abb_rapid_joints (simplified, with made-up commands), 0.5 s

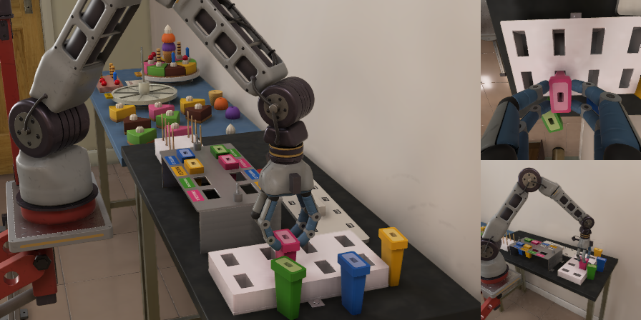R joints 48 31 102 0 47 -47, 654 -413 113, 0 -1 -100, 100 -1 0, 28, tips 18 -23 146, 18 22 146, -18 22 146, -18 -23 146. Torso joints 413. Camera 222 -1509 698, 28 89 -35, 95 -31 -1
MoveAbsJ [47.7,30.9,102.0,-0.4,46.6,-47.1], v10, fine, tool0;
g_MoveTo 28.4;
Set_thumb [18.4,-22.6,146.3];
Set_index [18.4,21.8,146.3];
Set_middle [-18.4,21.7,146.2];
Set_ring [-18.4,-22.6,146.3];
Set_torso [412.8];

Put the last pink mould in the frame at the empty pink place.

MoveAbsJ [46.7,21.6,99.5,-0.3,58.4,-46.1], v300, fine, tool0;
g_MoveTo 13.8;
Set_thumb [18.4,-10.3,141.9];
Set_index [18.4,3.2,139.3];
Set_middle [-18.4,3.2,139.8];
Set_ring [-18.4,-5.2,139.9];
